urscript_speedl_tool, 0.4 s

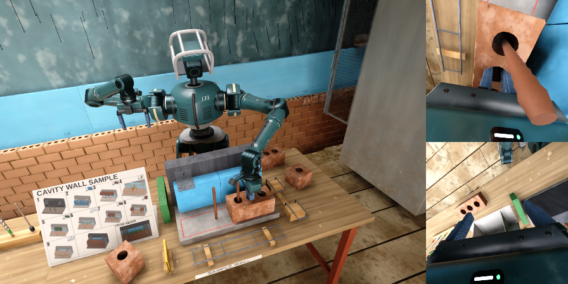R -398 456 970, 1 100 -1, 100 -1 -1, 110. L 106 715 717, 0 100 0, -27 0 96, 18. Base. Camera 1555, -4 51 86, 100 7 0

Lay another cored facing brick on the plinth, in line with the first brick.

speedl(in_tool([0.000, 0.000, 0.000, 0.00, 0.00, 0.00]), a=5) # right
rq_move(0) # right
speedl(in_tool([0.000, -0.002, 0.000, 0.00, 0.00, 0.00]), a=5) # left
rq_move(238) # left
set_base([0.000, 0.000, 0.000])
